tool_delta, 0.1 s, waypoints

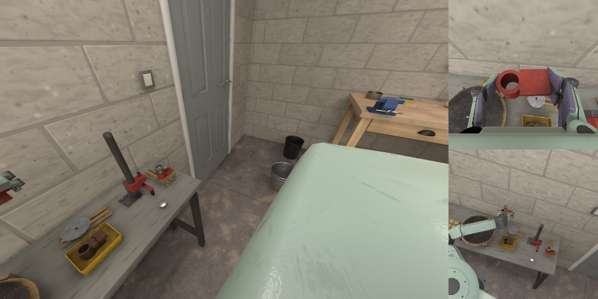R -586 306 226, -73 62 29, 37 0 93, 84. Base. Camera 611, 0 58 82, 100 0 0

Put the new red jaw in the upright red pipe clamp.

R513571464503500497488 B500500500
